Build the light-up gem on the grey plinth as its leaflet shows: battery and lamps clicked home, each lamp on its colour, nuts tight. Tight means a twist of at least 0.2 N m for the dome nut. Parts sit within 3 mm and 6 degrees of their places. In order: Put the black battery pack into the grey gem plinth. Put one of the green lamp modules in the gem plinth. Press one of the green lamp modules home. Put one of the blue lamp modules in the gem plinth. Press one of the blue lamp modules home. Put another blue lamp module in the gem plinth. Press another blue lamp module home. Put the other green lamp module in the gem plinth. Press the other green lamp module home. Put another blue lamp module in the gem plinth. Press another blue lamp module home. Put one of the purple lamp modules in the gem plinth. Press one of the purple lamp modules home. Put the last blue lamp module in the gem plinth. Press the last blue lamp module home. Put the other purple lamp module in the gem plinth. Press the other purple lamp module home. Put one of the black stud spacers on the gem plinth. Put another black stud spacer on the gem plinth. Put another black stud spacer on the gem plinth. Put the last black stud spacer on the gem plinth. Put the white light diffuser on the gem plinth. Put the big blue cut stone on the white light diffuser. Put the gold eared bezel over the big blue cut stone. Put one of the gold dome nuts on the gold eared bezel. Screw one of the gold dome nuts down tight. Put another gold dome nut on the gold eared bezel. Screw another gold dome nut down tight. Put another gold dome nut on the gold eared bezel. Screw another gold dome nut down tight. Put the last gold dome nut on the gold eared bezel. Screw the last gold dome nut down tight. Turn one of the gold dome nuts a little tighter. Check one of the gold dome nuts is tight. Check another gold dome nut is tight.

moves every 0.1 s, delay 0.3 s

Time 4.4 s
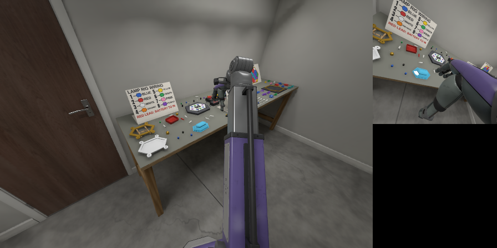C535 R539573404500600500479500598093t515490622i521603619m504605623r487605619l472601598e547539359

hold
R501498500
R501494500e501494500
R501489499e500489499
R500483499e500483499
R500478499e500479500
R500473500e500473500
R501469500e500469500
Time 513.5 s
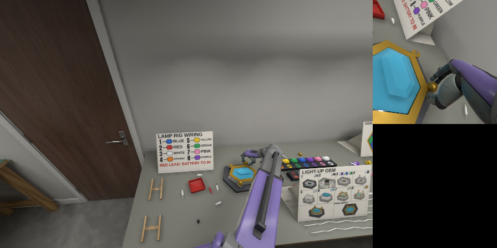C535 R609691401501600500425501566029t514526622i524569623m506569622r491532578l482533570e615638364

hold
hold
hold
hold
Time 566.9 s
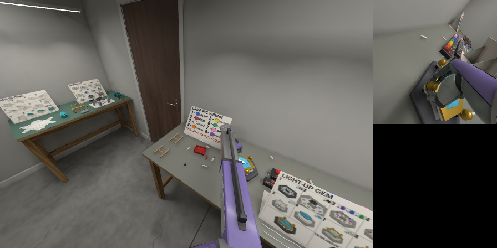C535 R597691428499600500591501459022t516529621i524567623m506565623r492528566l484530556e567639414

R500499498501443500500m500501500r500500503l500500505
R500499498501442500500t499499500r500500505l499500505
R501499498501442500500i500501500r500502506
R502498499502442500500r500502505l500499505
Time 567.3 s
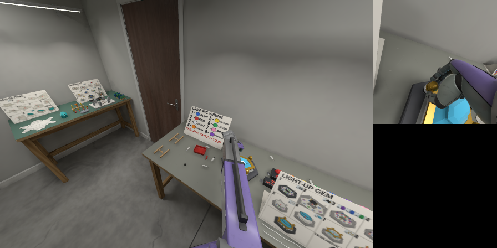C535 R597692429500600499594500534027t516527622i524568623m506568622r492528566l484530556e566638394

R502498499502442500500m500501500r499502506l500501507
R502498499502443500500l500502507
R502498500501442501500
R501498500501442501500r500501502l500501504
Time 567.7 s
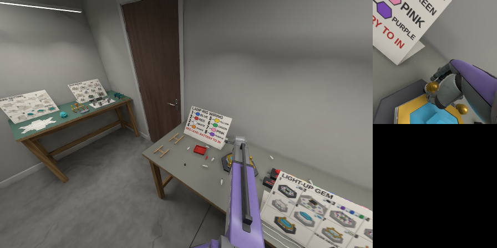C535 R597692428500600499544501590028t515526622i524569623m506569623r492530573l483530563e577638380

R501499500501442501500
R501499500501442501500
R501499500500442501500
R501499500499442501500l500501501
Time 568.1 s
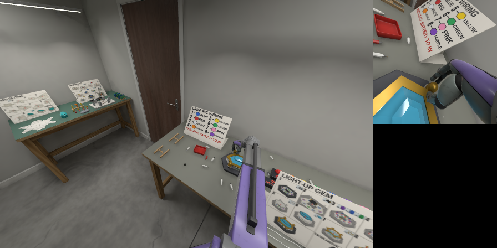C535 R597691428501600500469501595029t515526622i524569623m506570623r491531578l482532569e595638380

R500499500499446501500
R500499500499463502500
R500499499499483502500
hold
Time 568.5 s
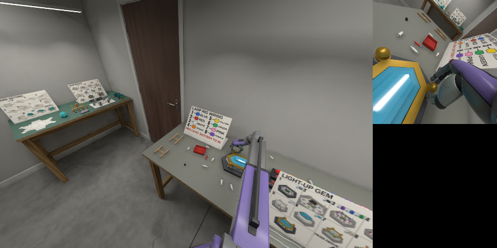C535 R597691428502600501412501548029t515526622i524569623m506570623r491531579l482532570e609639394

hold
R500499500500500500500
Rt500502500i500496500m500497500
R500499499500501500500t500506500i500495500m500494500
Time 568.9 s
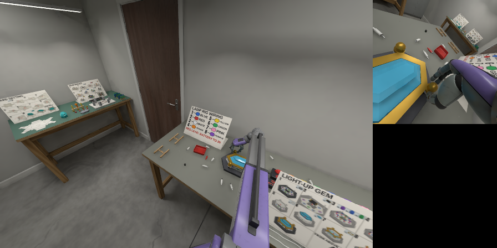C535 R597691428500600500403500526029t515526622i524569623m506570623r491532579l482532570e613639403

Rt500509500i500494500m500496500
Rt500503500i500494499m500495500
R499499500500501500500t500497500m500495500
R499499500500503500500t500503499i500498500m500498500
R499499499500515500500t501511497i499497500m500497499r500499496l500500498
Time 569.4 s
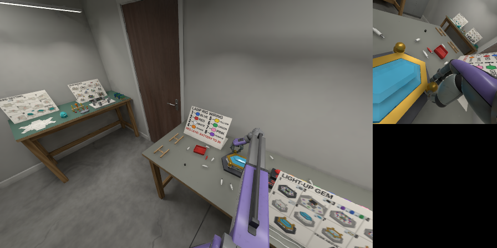C535 R597691428500600500404500527020t515530622i524564623m506565623r491532579l482532570e613639402

R500499499500535500500t502518494i499495499m500496497l501499496
R500499499500550500500i499494498m500495497r500499496
R499499499501557500500t502517494i499492498m500494497r500499496l502499496
R499499499501558500500t502516495r500499496l501500496
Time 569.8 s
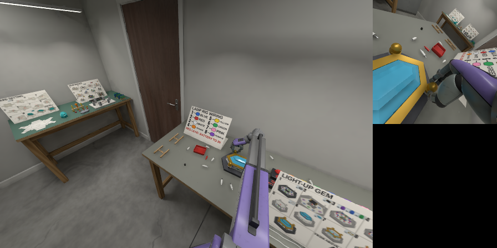C535 R597691428500600500406500533019t515529622i524563623m506563623r491531578l482532570e613639401

R499498499501558500500r500499496l501500496
R499499499500558499500t504516495r500499496l501499496
R499499499500558499500i498492498r500499496l501500496
R499498500501557499500t504515495m500493498r500499496
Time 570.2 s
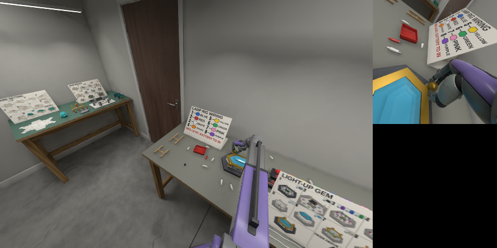C535 R597692428499600500458500591017t514531621i525562623m506563622r491530573l483531563e603639385

R499498500501557499500r500499496l500500498
R498499500501558499500r500500496l500500498
R499499500500558499500
R499499500500558499500i498491498m500492497r500500496
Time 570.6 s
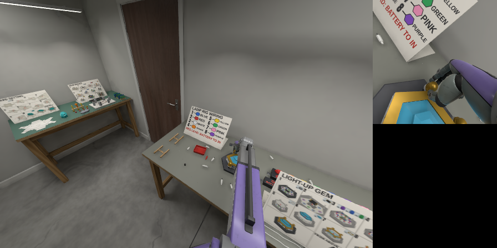C535 R597692428499600499532501595017t514532621i525563623m506564622r492529569l484531559e585638378

R499498500499559499500
R499498500499559499500
R500499500499559499500
R500499500499558499500
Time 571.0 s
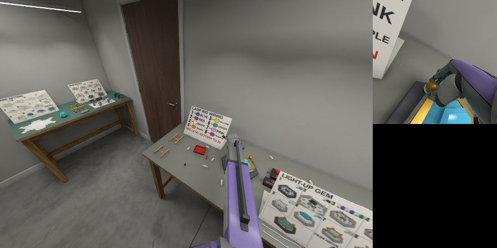C535 R597692428499600501589501546017t515532621i525563623m506564623r492528565l483531557e570638386

R500499500499558500500
R500499499499558501500
R500499499499558501500
R500498499499546500500
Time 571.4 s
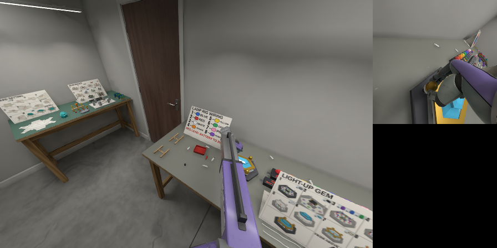C535 R597692428500600501596500471017t515532621i525564623m506564623r492528565l483531556e565639405

R500498499499526500500
hold
hold
hold
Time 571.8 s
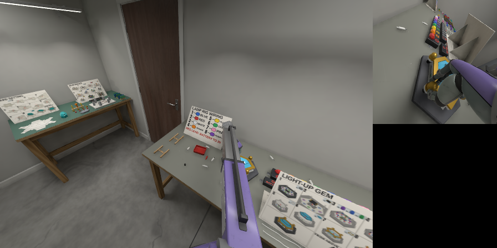C535 R597692428500600501561501420017t516532622i525564623m506564623r492528565l483531556e572639423

R500498499500497501500t501507498i499495499m500496499r500500499
R500498499500492500500t499500500i500501500m500499500r500501500l500501500
R500499499500475500500t500499500m500501500r499500500l500500499
R499499499500457500500i500501500r500500499l500499500
